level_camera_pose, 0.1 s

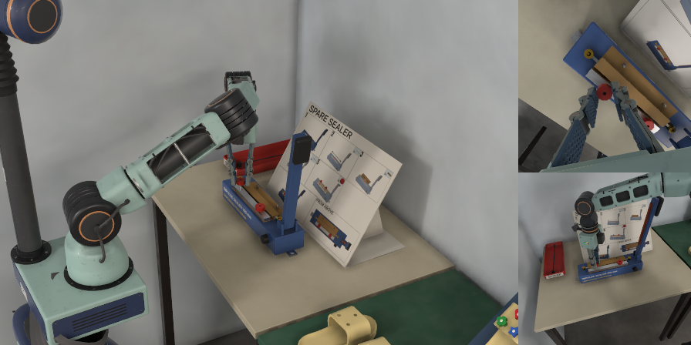R -50 1071 1849, 1 100 0, 100 -1 -10, 26. Camera 1979, 0 50 87, 100 0 0
R487768712501600500600499490026

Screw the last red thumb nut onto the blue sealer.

R488769712501600500600499490000
